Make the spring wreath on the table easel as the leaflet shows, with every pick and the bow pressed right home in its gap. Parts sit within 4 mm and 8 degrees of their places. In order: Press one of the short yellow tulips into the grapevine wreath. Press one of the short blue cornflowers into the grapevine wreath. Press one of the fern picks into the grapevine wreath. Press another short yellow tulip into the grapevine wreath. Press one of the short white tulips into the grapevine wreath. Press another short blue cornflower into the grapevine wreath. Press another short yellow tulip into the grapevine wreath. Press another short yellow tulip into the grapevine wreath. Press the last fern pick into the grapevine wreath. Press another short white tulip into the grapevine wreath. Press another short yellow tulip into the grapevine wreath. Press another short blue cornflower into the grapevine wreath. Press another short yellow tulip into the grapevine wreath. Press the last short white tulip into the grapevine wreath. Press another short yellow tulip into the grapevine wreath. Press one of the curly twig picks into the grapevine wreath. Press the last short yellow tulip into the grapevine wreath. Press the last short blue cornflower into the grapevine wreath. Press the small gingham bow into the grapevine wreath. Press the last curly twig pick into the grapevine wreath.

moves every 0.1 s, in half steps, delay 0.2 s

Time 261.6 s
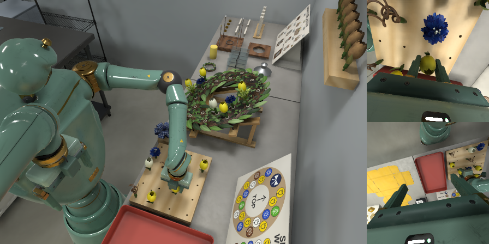C549 R429643318500600500534500594110e394613260 L487736362493600502594507467034e482650426

L503464499e500470504
L503458499499500497504
L503450499
L501438498
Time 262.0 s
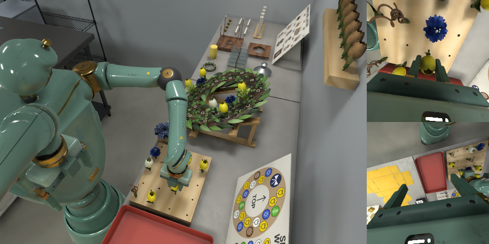C549 R429643318500600500534500594110e394613260 L486730362493600502594508467034e482647426

L498428499
L500416504500500500500
L500408511
L500408523500500500500
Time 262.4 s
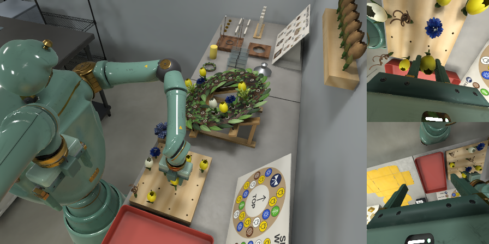C549 R429643318500600500534500594110e394613260 L487717362494600502594506467034e481639428

L501412539
L503422556499500497500e482448560
L504430570500500496500
L500446579500500494500
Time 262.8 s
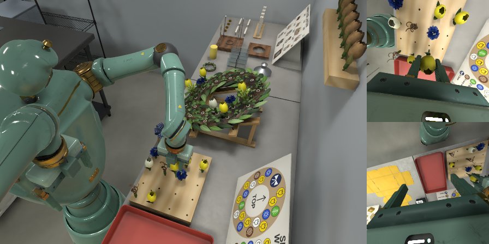C549 R429643318500600500534500594110e394613260 L487699368495600501594505467034e479628435

L498460587498500493500
L497470593498500493500
L499474596498500493500
L498474597497500490500
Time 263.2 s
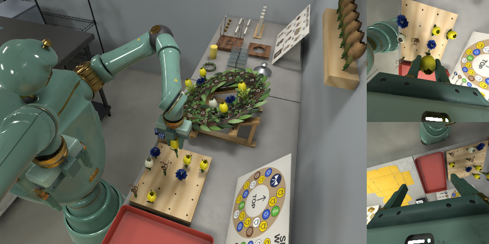C549 R429643318500600500534500594110e394613260 L487688384501600499594499467033e474621452

L498472597497500490500
L498472597498500489500
L500474598498500489500
L500478598498500489500
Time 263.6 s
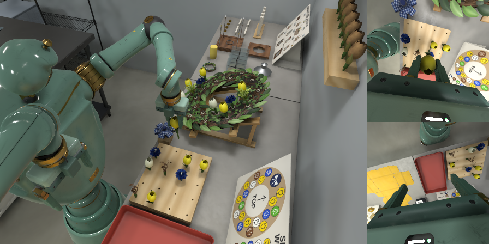C549 R429643318500600500534500594110e394613260 L487682404508600496594491467033e466622474

L499480600498500489500
L497484599498500489500
L497490599498500489500
L498496602497498490500
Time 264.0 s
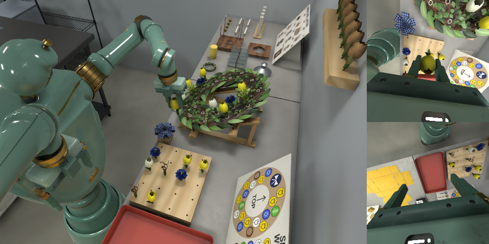C549 R429643318500600500534500594110e394613260 L487677424516598493593482467033e453631493

L499500600497498490500
L501504601499500491500
L504506599499500491500
L506510598499500491500
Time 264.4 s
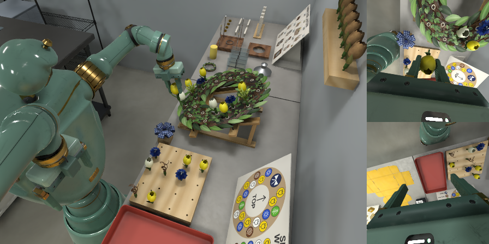C549 R429643318500600500534500594110e394613260 L487676444524596489591474468033e438647506

L509516597499500491500
L512526594500498494500e450566503
L515540587500498496500
L522558566
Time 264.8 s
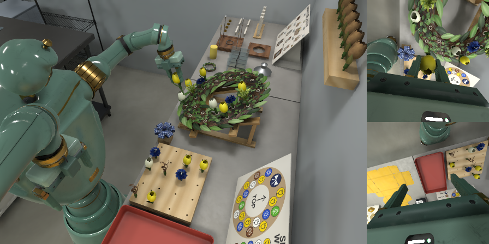C549 R429643318500600500534500594110e394613260 L488679464530595488589468468033e424662510

L527572542501500498500e475534497
L529570519
L528566506e492508499
L522556498
